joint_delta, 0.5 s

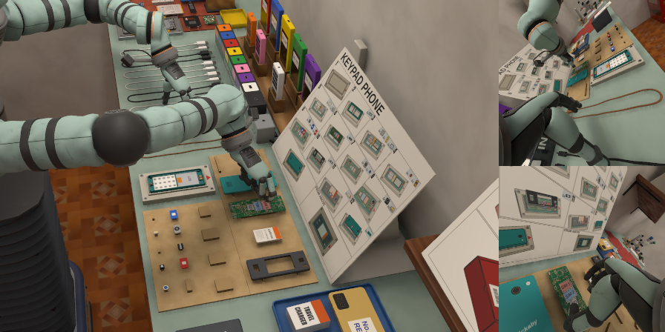R joints 116 52 -106 80 -136 103 -91, 664 -254 44, 4 0 -100, 39 -92 2, 29, tips 12 11 91, 13 69 92, 5 36 62. L joints 84 51 -52 108 96 -80 40, 546 36 72, 0 0 -100, -57 82 0, 81, tips 13 10 103, 18 -89 104, 3 -90 105. Torso joints 126. Base. Camera 396 -1106 922, 21 71 -67, 97 -25 4

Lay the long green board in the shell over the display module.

R487431484370540604563501t500499501i500500500m500500500 B500500500
